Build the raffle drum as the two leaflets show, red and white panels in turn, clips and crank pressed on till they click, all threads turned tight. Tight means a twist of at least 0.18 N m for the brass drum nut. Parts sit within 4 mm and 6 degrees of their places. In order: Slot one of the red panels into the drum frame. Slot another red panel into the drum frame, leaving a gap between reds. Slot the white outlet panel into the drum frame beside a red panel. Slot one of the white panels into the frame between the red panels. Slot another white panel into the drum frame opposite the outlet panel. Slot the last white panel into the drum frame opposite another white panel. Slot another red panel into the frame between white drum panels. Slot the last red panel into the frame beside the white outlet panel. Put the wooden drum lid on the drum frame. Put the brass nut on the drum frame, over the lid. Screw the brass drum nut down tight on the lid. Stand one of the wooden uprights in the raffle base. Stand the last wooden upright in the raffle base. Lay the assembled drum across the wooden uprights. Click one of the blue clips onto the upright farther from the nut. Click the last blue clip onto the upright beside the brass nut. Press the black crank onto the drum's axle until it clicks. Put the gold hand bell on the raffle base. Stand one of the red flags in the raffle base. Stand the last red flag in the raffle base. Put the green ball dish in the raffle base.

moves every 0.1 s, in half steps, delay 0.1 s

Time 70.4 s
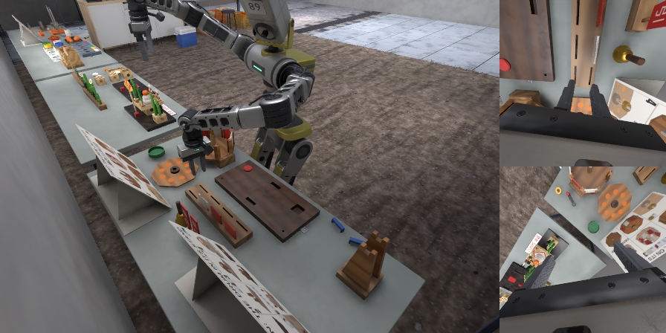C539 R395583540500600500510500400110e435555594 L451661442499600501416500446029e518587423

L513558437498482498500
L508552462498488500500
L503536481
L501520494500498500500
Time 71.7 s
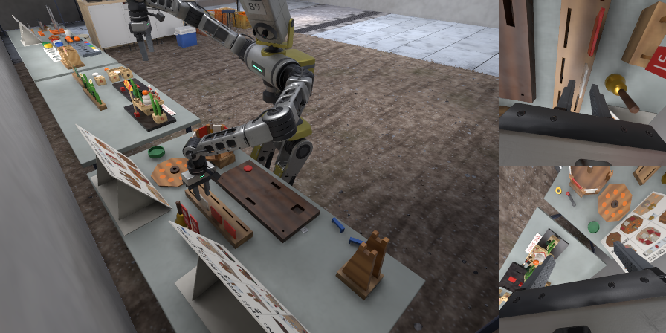C539 R395583540500600500510500400110e435555594 L454679430500600500423500436029e521596422

L500524500
L502514500
L500506500
hold
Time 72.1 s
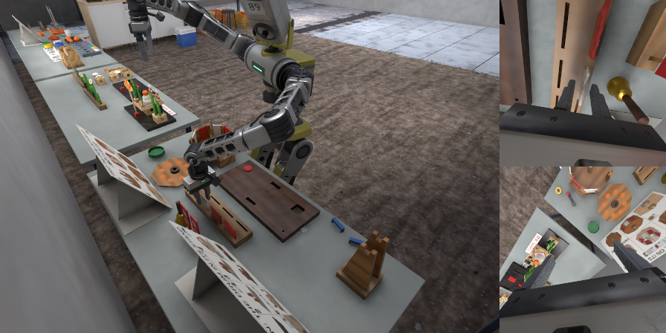C539 R395583540500600500510500400110e435555593 L454684430500600500423500436029e519598422

hold
L500500500500498500471
hold
hold
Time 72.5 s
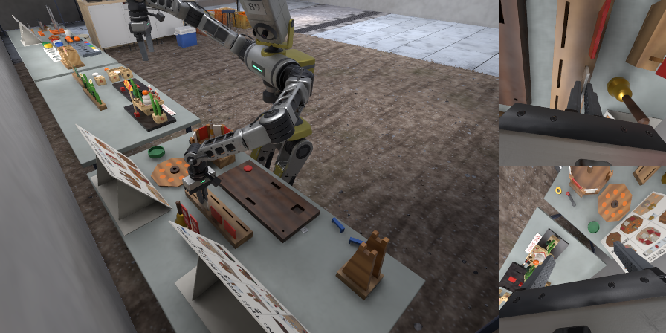C539 R395583540500600500510500400110e435555593 L454684430500600500424500435004e519598422

hold
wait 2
L500476500
L500450502
L499424508
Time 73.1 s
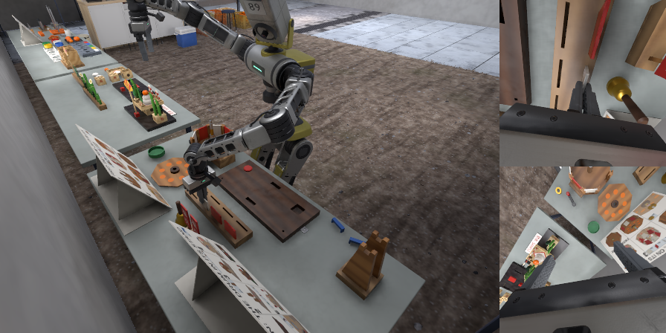C539 R395583540500600500510500400110e435555593 L454682430500600500424500435004e519597422

L501410516e517460495
L500400533500504500500e512456498
L498402549500512500500e501454504
L498414561500526498500
